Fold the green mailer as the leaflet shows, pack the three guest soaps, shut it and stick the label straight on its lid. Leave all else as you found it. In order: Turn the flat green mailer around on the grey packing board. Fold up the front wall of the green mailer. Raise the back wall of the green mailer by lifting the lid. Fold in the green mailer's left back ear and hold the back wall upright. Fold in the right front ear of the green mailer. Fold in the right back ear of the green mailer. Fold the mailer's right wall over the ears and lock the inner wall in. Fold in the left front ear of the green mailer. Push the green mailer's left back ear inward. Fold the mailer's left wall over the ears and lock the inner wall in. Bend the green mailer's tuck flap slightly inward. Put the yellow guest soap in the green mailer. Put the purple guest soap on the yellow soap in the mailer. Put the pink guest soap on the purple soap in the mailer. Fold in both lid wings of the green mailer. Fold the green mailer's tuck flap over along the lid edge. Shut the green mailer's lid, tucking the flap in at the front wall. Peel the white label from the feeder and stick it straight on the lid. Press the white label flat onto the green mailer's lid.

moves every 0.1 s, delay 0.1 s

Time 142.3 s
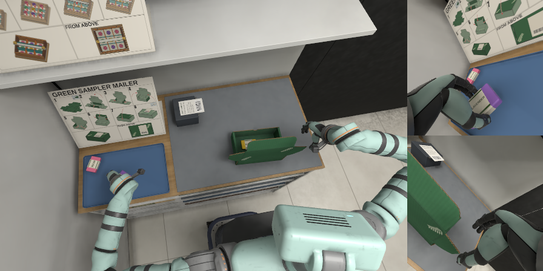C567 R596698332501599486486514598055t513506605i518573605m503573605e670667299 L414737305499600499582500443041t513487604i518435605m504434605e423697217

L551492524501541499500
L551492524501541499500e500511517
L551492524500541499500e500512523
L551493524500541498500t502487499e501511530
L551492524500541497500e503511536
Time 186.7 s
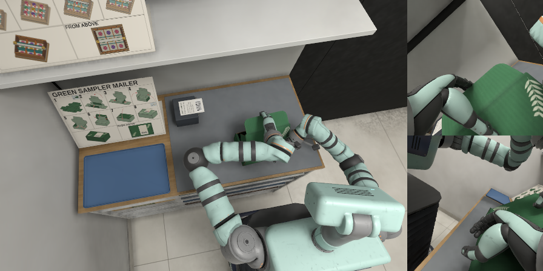C567 R581742326498592460402490482028t513519604i517560606m504559606e659741319 L563713353507594533522531407081t513510603i518407603m503411606e491692310

L500510502491500498500i500507503
L500511501491500497500i500507503
L500511500490500497500i500508503
L500511497489500497500i499509503
L501511495489500497500i499509503
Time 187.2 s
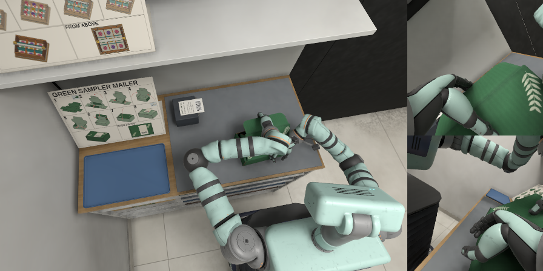C567 R581743326498592460402490482028t513519604i517560606m504559606e659741319 L562719354511598518523515404081t513511603i518409603m503411606e491694310

L502511493490501498500
L502510492491501498500i500507502
L502508491492500498500
L502506490493500498500t500498501i501505502
L502503493t500498501i501503501
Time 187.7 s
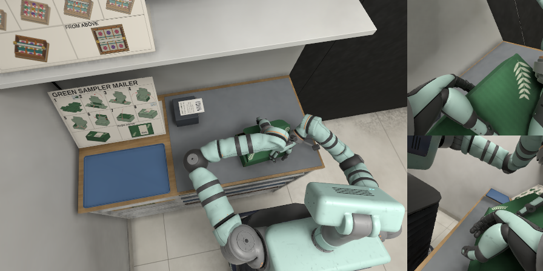C567 R581742326498592460402490482028t513519604i517560606m504559606e659741319 L563724350514599501523497403081t513511603i517415605m503411606e491695310

Rm499501499 Li501501500
L501499498t499500500i501501500
Lt500501500
Li501501501
Li501501501
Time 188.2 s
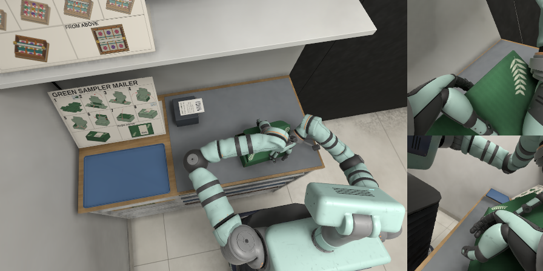C567 R581742326498592460402490482028t513519604i517560606m503559604e659741319 L563725349515599499523495403081t513510603i517413605m503411606e491695310

Rm499501501 Li501501501
hold
Lt500496501m500501499
L501498497505499502500t500491501i500501500m500506499
Rm500501500 L501497493513497504500i500501500m500511500
L501498493512498503500t500495501i500506502m500500501
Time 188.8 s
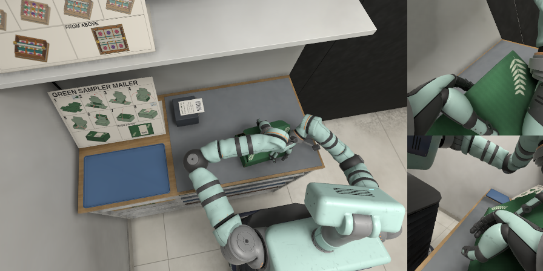C567 R581742326498592460402490482028t513519604i517560606m503560605e659741319 L563725349514599502524499403081t513508604i518410604m503413605e491695310

L501501495506499501500t500482503i499517504m500503501e501507500
L500505497501499500500t501469502i499526505m500510501
L500506498499500500500t501461500i499529504m500514500
L500507499498500500500i499522502
L499505500498500500500t501476497i500514500
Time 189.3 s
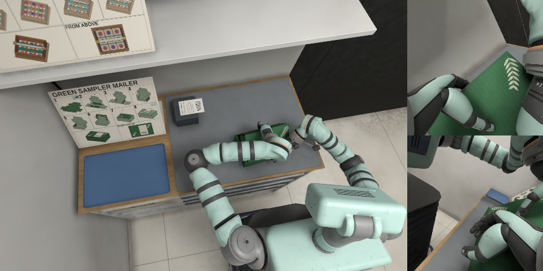C567 R581742326498592461402490482029t513519604i517560606m503560605e659741319 L564725347512599511526507404060t513495606i517424607m503421606e491695310

Rm500499500 L499506501496500499500t501485498i500507499m500499500
L499507502494500498500t500492499i500502499m500496500
L499508502493500498500t500499500i500498500m500494500
L499508501494500499500t499505500i500496500m500494500
L500506499497500499500t499505500
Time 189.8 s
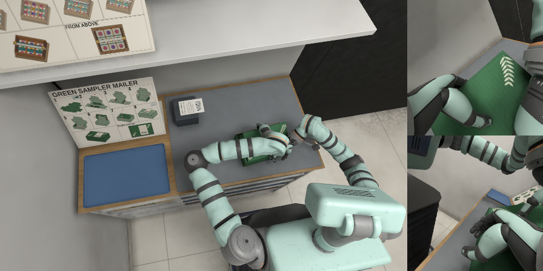C567 R581743326498591460402490482028t513519604i517560606m503560605e659741319 L563728347515599499526496403054t513490606i518425607m503423606e491697309

hold
L500502497500500500500
Li500505501
Lt500498500i500506501m500501500
L500505499499500500500t500497500i500507501
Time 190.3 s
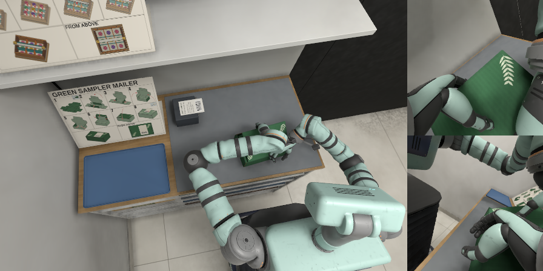C567 R581743326498591460402490482028t513519604i517560606m503560605e659741319 L563730348516599497526493404064t513495606i518419606m503418606e491698309

L500509500497500500500t500496500i499508501m500502500
L499511502494500498500t500497500i499506501m500501500
L499511504491500497500t500499500i500502500m500499500
Rm501500500 L498510505493500498500i500502500m500499500
L498507504
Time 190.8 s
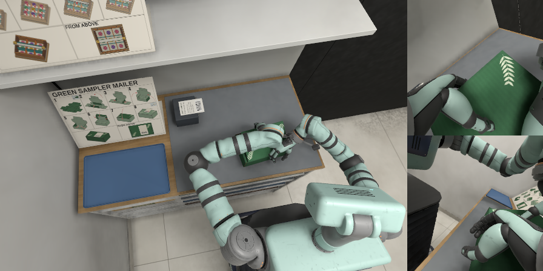C567 R581743326498592460402490482028t513519604i517560606m503560605e659741319 L563733350518597486526482405066t513498605i518420606m503418606e491700309

L499504502
L500503500
Rm499500500
hold
Li500502501
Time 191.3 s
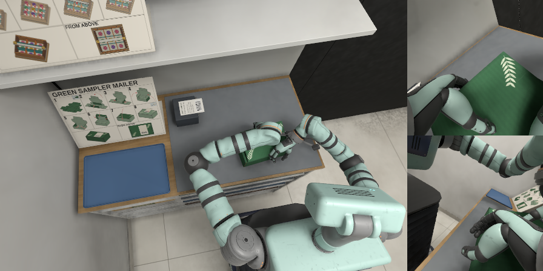C567 R581742326498591460402490482028t513519604i517560606m504560605e659741319 L562734351519597485526480405070t513501605i518419606m503418606e491701309

R504497498 L499502503503500501500t500498500i500501500
R509495496 L497503509506500502500t500501500i500501500
R514491497502500500500 L497503511509500503500i500499500m500499500
R519488502505499500500 L497501511512500504500t500497501i500497500m500498500e501513499
R522486508508498500500 L496501512514500504500t500496501
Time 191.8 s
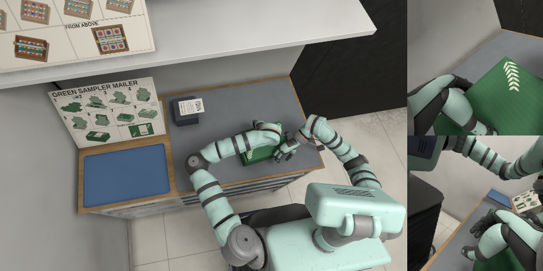C567 R586740325498592462402490482028t513519604i517560606m503560605e663740318 L562735355516598494526490404078t513508603i518418606m503417606e491703309

R523484512510498500500e515487504 L495502513514500504500
R523482513511498500500e515486503 L494503514512500504500t500493502
R523483514511498500500e516485502 L495505513510499503500t500491502
R524483514512498500500e516485501 L496504509506499502500t500490503
R524483514512499500500e516486500 L498504504503500501500t500491502
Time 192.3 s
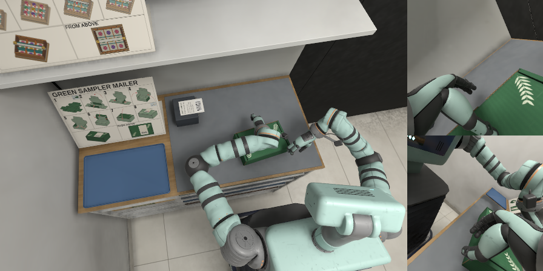C567 R599732332499598481403494477028t513519604i517560606m503560605e672732320 L560737362511598514526511404078t513507604i518416606m503416606e491708308

R524483513512499500500e515486500 L499504501t500492502
R523483513512498499500e514487499 L499505500
R516488510508498499500 Lt500491502
hold
R500499501500500500500 Lt500491501
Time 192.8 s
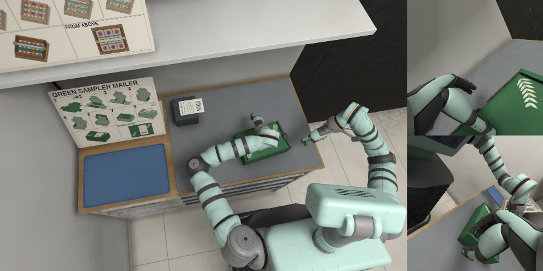C567 R610724339500600500403500474028t513519604i517560606m503560605e681725319 L560737363511598514526511404077t513505605i518416606m503416606e491709308

hold
Lt500490501
hold
Lt500489501
R498499500
Lt501489502
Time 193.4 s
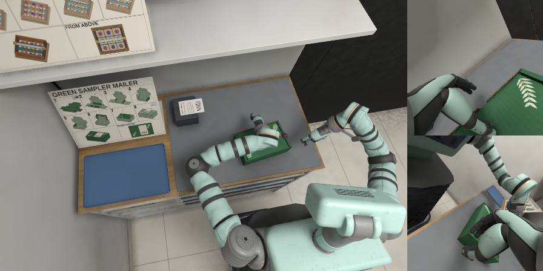C567 R610724339500600500403500474028t513519604i517560606m503560605e681725319 L560737363511598514526510404077t513506604i518416606m503416606e491709308

Lt501488502
hold
hold
L498494501t501491502i500497499m500497500
L498483501t501495502i500495499m500495500
L499475500t500506499
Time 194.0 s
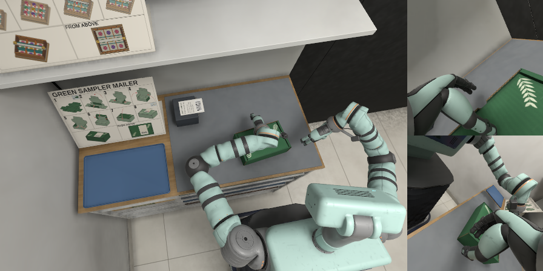C567 R610725339500600500403500474028t513519604i517560606m503560605e680725319 L559736363511598514526511404072t513500605i518416606m503415606e491709308

L500474498t499511498
L500483497t499509498i500499500
L500493498t500506498
hold
hold
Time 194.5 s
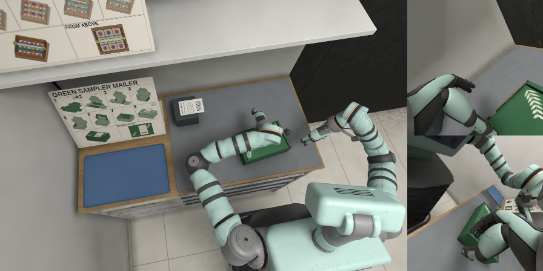C567 R610724339500600500403500474028t513519604i517560606m503560605e681725319 L559727363511598516526512404081t513509604i518411604m503411606e491703309

hold
hold
hold
L499499498
hold
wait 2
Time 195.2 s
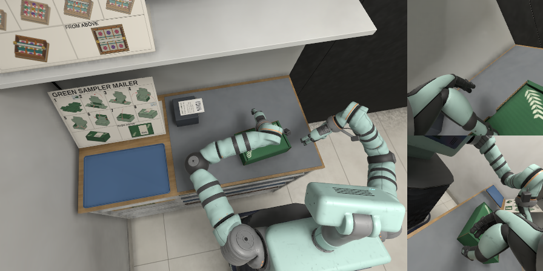C567 R610725339500600500403500474028t513519604i517560606m503560605e681725319 L559727363511598516526512404081t513510603i518411604m503411606e491703309

hold
Li498499500m500515499
Li497499499m501538488
Li496500499m502548467
Li497500500m502534461
Li498500500m501515470
Li499500500
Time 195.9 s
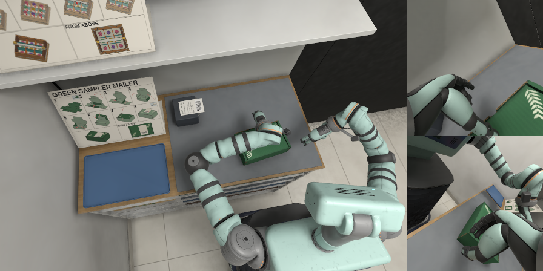C567 R610725339500600500403500474028t513519604i517560606m503560605e681725319 L559727363511598516526512404062t513510603i514411604m505460577e491703309

Lm500501495
hold
R499499499 L498498499
R497499500 L496498498 B500500498
R495498500500499500500 L494498498500499500500 B499500495
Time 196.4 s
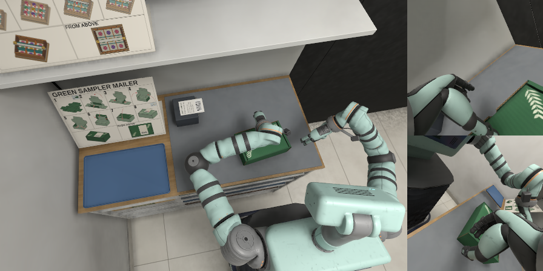C567 R610725339500600500403500474028t513519604i517560606m503560605e680725319 L559727364511598516526512404059t513510603i513414605m505463563e491703309

R493498501500498500500 L492499498500498500500 B499499492
R491499501500498500500 L489499497500497500500 B499499490
R489499502500498500500 L487498497500497500500 B498499488
R486498502500497500500 L485498497500497500500 B498499485
R484498502501496500500 L482498496500497500500 B498499483
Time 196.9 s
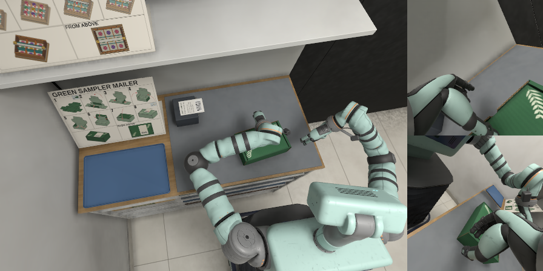C567 R610725340500600499403500474028t513519604i517560606m503560605e680725318 L559727364511598516527512404059t513510603i513414605m505463562e491703310

R484499503501496500500 L481499496500497500500 B498499482
R482498504500497500500 L479499496500496500500 B497498481
R481498504500496500500e478502509 L478499496500495500500 B497498479
R481498503500495501500 L478498495500496501500 B497498478
R480499503500496501500 L477498495500496501500 B497498478
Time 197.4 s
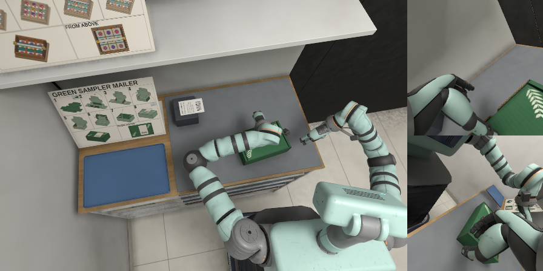C567 R610725340500600500404500474028t513519604i517560606m503560605e678724316 L558727363511598516527512404059t513510603i513413605m505463562e490702311

R479499504501496500500 L476499496500495500500 B497498478
R479498504501495500500 L476499496500495500500 B497499477
R480498504500496500500 L476498496500495500500 B497499477
R480499504500496500500 L477498495500495500500 B497498478
R481499504501496500500 L478498496500496500500 B497498479
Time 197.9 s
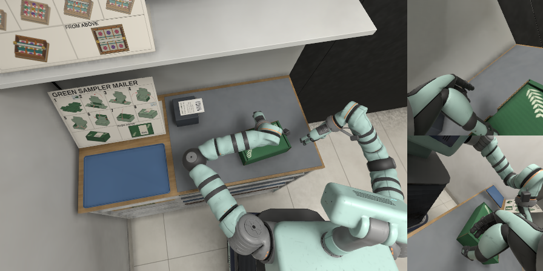C567 R609725340500600499404500474028t513519604i517560606m503560605e677723312 L558727363510598516526513404060t513510603i513413605m505463562e489700312

R483499503501496500500e480501507 L480498496500496500500 B497499480
R484498503500496501500e481501506 L481499496500496500500 B498499481
R485498503500497501500e483500506 L482499497500497500500 B498498483
R487498503501497500500 L484498497500497501500 B498498484
R489499501501497500500 L487498497500497501500 B498499486
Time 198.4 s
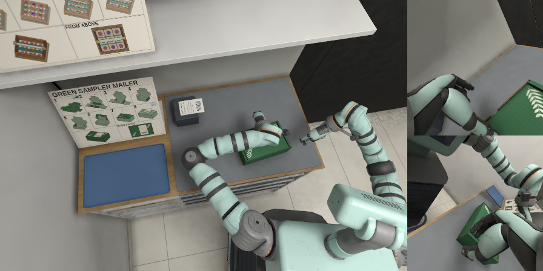C567 R609725340500600499404499474028t513519604i517560606m503560605e675722308 L558727363511598516526513404060t513510603i513413604m505463562e488699313

R491498500500498500500 L490498497500498500500 B498500489
R492498501500499500500 L491499497500498500500 B499500492
R494498501500499500500 L493498498 B499499494
R497499500 L497499499 B500499496
L500498499
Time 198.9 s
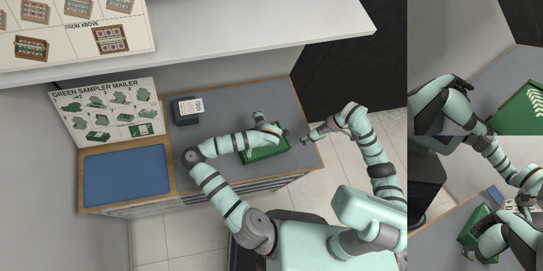C567 R609724340500600500403500474028t513519604i517560606m503560605e674721306 L558727363510598516526513404060t513510603i513413604m505463562e488698313

hold
hold
hold
hold
hold
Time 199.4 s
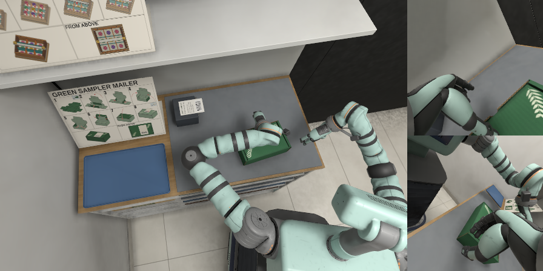C567 R610725340500600500403500474028t513519604i517560606m503560605e674721306 L558727363510598516526513404060t513510603i513412604m505463562e488698313

hold
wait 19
L492497501498513505500t500495501i500502500
L483495504495526509500t500488501i500507501
L480494504494529510500t500484501i500512501
L480494504495530511500t500486501i500509500
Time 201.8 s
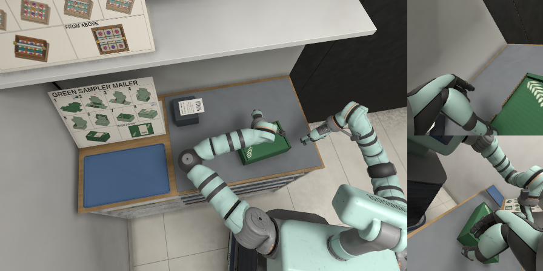C567 R610725340500600500403500474028t513519604i517560606m503560605e674721306 L555727364506599511506510401053t513505604i513417606m505463562e484697309

L481494505495531511500t500487500
L481494505494530511500t500487500i500506499
L481495504494530511500t500488500i500509499
L482495504495530511500t500491500i500510500
L481495504495530511500t499498500i499511500
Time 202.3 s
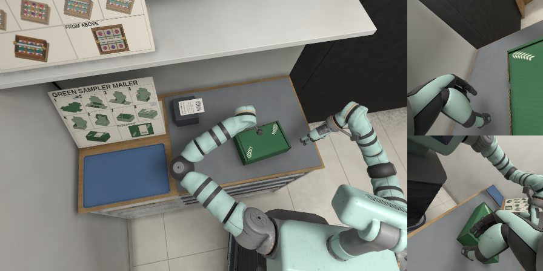C567 R610725340500600500403500474028t513519604i517560606m503560605e674721306 L543725368489599501450496413025t513484605i513431606m505463562e478695303

L481495504495531511500t499498500i499505500
L481495503496531512500t500501500i500503500
L481496503496530512500t500495499i500505499m500500499
L481497503497530511500t500498500i500503500m500500501
L481497503499531511500t500497499i500504499m500500499
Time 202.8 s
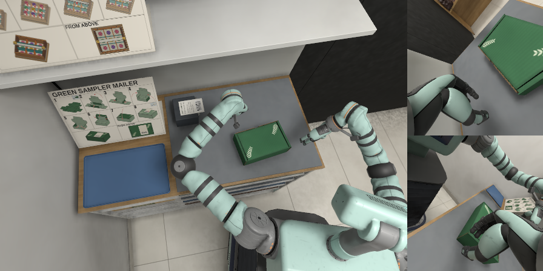C567 R610725340500600500403500474028t513519604i517560606m503560605e674721306 L531723371470595506414475455016t513480605i513441605m505463562e480695305

L481498502501531511500t500501500i500499500m500500501
L480499502502530511500i500499500e504507504
L479500502503530510500
L479502501505530509500
L479503501507530509500
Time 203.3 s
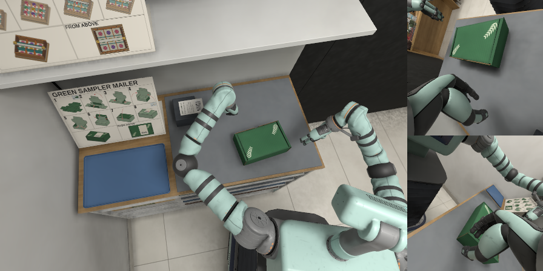C567 R610725340500600500403500474028t513519604i517560606m503560605e674721306 L520723374462588529410458508014t513479604i513442605m505464563e481697307

L479504501508530508500
L479505502508531507500
L479505502509531506500
L478505502510530505500
L478506502511530505500
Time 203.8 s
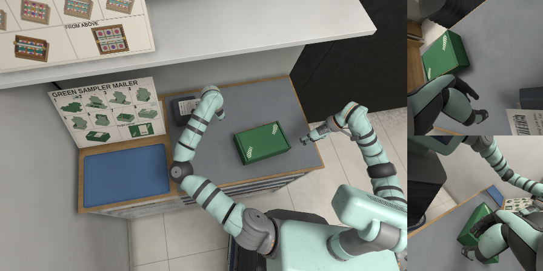C567 R610725340500600500403500474028t513519604i517560606m503560605e674721306 L508726377478576561433443548014t513479604i513442605m505464563e477702301

L478506502511530505500e497521491
L479506502509528505500
L488503501506517503500
hold
L501498499500501501500
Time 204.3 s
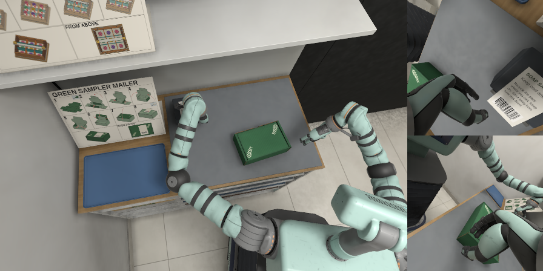C567 R609725340500600500403500474028t513519604i517560606m503560605e674721306 L498729379508564577465430562014t513479604i513442605m505464563e474710296

hold
hold
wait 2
L502497499
L503497499
hold
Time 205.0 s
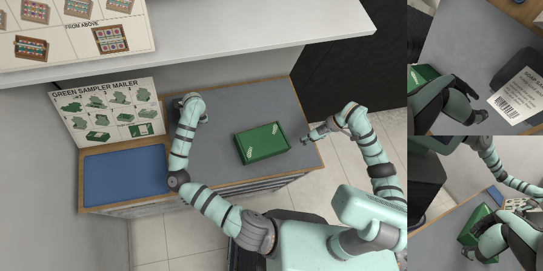C567 R610725340500600500403500474028t513519604i517560606m503560605e674721306 L498729380508564576467430563014t513479604i513442605m505464563e474710296

hold
hold
L501506501
L500513503
L500516505
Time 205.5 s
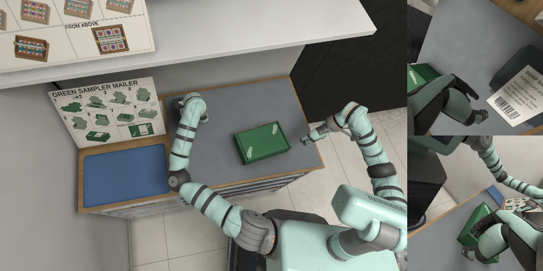C567 R610725340500600500403500474028t513519604i517560606m503560605e674721306 L498731380508564576466430563014t513479604i513442605m505464563e475711296

L499514505
L499509506
L499504507
L500501508
L499499508
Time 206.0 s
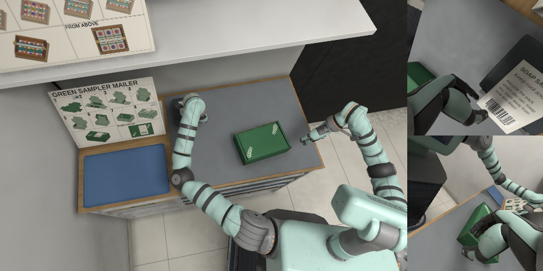C567 R610725340500600500403500474028t513519604i517560606m503560605e674721306 L498738385509564576467430563014t513479604i513442605m505464563e478715299

hold
L501498500
L501497499501499500500
hold
hold
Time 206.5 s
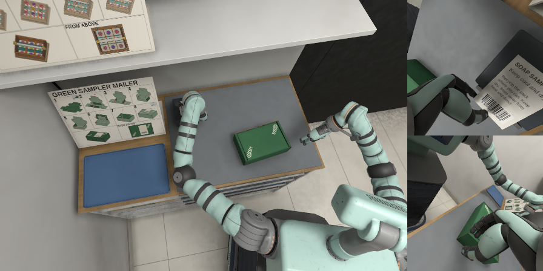C567 R610725340500600500403500474028t513519604i517560606m503560605e674721306 L497738387508564577466429562014t513479604i513442605m505464563e479715301

Lt500498500i500502500
Lt500496500i500504500
Lt500496500i500505500
Lt500496500i500505500
Lt500497500i500505500
Lt500497500i500505500
Lt500497500i501505500
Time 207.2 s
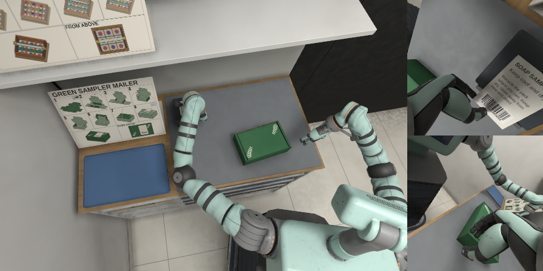C567 R610725340500600500403500474028t513519604i517560606m503560605e674721306 L497738387508563577466429562006t513474604i513448605m505464563e479715300

Lt500496500i501505500
Lt500496500i501505500
Lt500496500i501505500
Lt499496500i500505499
Lt500496500
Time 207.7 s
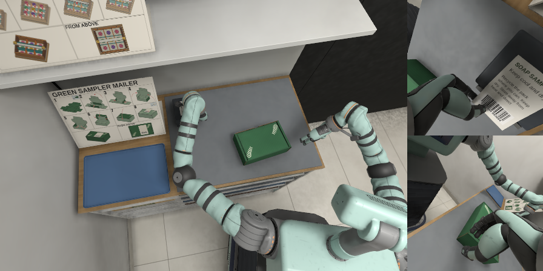C567 R610725340500600500403500474028t513519604i517560606m503560605e674721306 L497738387508563577466429562000t513469604i514455606m505464563e479715300

hold
Lt501497499i501504499m500500499
L501498498t501493497i502509497m500500497
hold
Lt500492497m500500497
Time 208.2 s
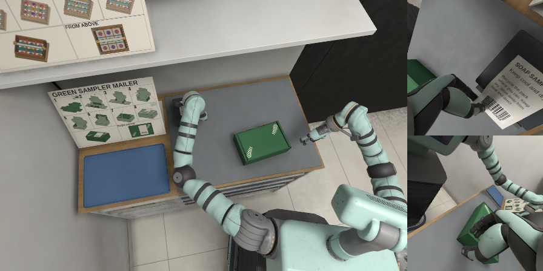C567 R610725340500600500403500474028t513519604i517560606m503560605e674721306 L497738387508563577466429562000t513467604i514457605m505463562e479715300

Li501508497m500500497
Lt501492498
Lm500500497
Lt501495499i500504499
Lm500500498
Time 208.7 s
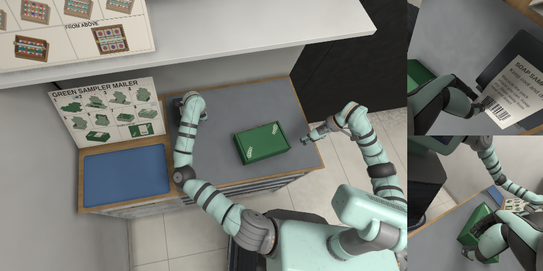C567 R610725340500600500403500474028t513519604i517560606m503560605e674721306 L497738387508563577466429562000t513467604i515458605m505463557e479715300

hold
L499495499
L497488500
L496482500
L495479500t502493497i500505498
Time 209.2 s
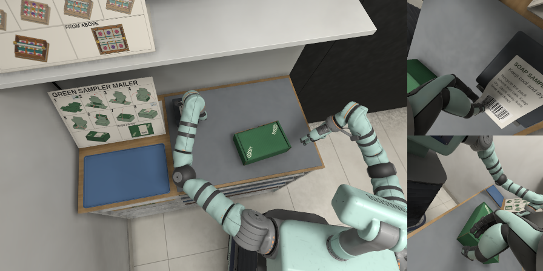C567 R610725340500600500403500474028t513519604i517560606m503560605e674721306 L497736387508564577466429562000t513468605i515459605m505463555e479714301

L494478501t502495498i500504499
L494476502t501493498i500505498
L493475502t501494498i500502499
L491474502
L490472502i501504499
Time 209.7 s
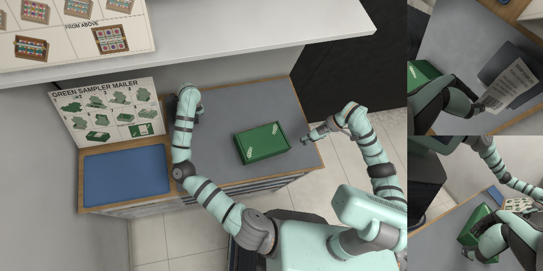C567 R610725340500600500403500474028t513519604i517560606m503560605e674721306 L493724388508564577466429562000t513467604i514458605m505463555e479706303

L490470503t502496499m500500501
L496469500500497501500
L509467495500493502500
L526474489499485503500
L544488482498477505500
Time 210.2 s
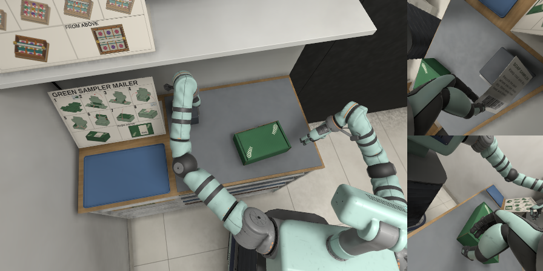C567 R610725340500600500403500474028t513519604i517560606m503560605e674721306 L491708389503564577464429561000t513468604i515458605m505463556e481696306

L555498478498472506500t501494498i500505498
L559502478498471506500t501493498i500506498m500499499
L559503478498471505500t501492497i501507497m500499498
L558504478497470504500t502491497i502508497
L555506479496471504500t502490496i502510496m500500498
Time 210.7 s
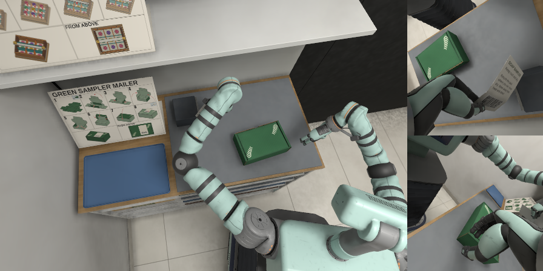C567 R610725340500600500403500474028t513519604i517560606m503560605e674721306 L517707377459564565446425539000t513467604i514458605m505463555e483689308

L552509481496472504500t502490496m500500498
L548512483496473504500
L544515484496474503500
L540517486496475501500e534496519
L537519487495476501500e533502517
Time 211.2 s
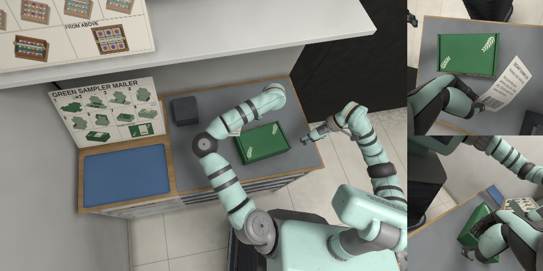C567 R610725340500600500403500474028t513519604i517560606m503560605e674721306 L542713366427562529439422513000t513467604i515459605m505462553e501679320

L535521487495477501500e533501515
L534521487496477501500e533501513
L526515490497482501500
L512506494499492500500
Lt502492498i501509497
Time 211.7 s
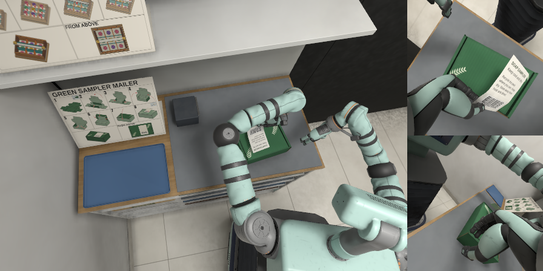C567 R610725340500600500403500474028t513519604i517560606m503560605e674721306 L560724358420560491441420493000t513467604i515459605m505462553e518678327

L499499499500500499500t502495499i500505498
Lt501496499i499504498m500500501
L500498499m500500502
R493499496503500502500t500497500i500503499m500503500 L500500499501499501500t502494498i500502499
R480499490509500504500 L500505500502496504500m500501502
